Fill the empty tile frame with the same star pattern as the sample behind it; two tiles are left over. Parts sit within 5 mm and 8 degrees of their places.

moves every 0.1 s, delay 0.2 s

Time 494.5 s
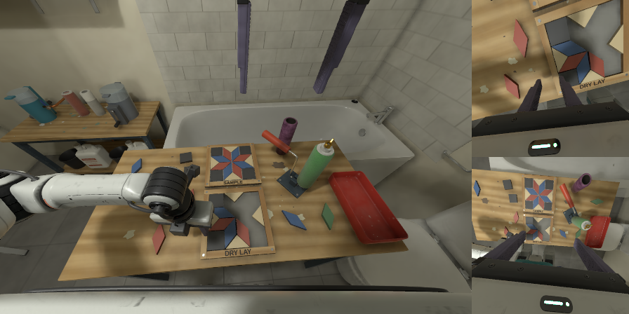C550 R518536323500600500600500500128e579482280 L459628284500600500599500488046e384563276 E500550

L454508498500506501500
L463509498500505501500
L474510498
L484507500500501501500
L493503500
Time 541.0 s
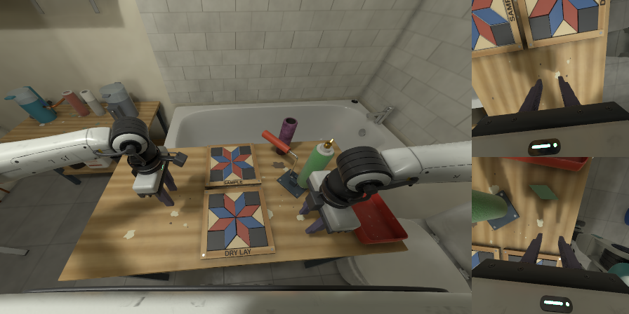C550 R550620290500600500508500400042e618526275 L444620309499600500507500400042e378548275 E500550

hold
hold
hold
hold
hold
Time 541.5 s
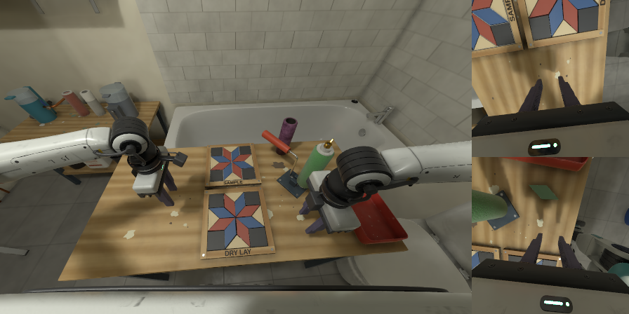C550 R550620290500600500508500400042e618526275 L444620309499600500507500400042e378548275 E500550

done
